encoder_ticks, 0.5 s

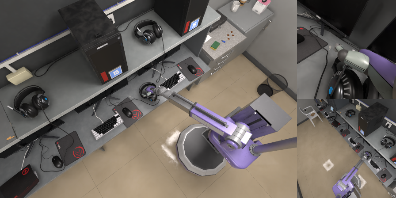R joints 76 76 180 10 -35 3, 273 -735 61, 21 -3 -98, 14 -99 6, 0, tips 77 70 70, 21 59 122, 4 58 121, -13 105 119, -35 108 94. Torso joints 642. Camera 665 -177 1603, -22 -31 -92, -81 59 0
2917,2908,180,2165,1655,2081,0,77,70,70,21,59,122,4,58,121,-13,105,119,-35,108,94,642

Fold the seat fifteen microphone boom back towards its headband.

2912,2906,193,2148,1640,2076,0,75,69,72,20,59,122,4,57,121,-13,105,119,-35,108,94,642
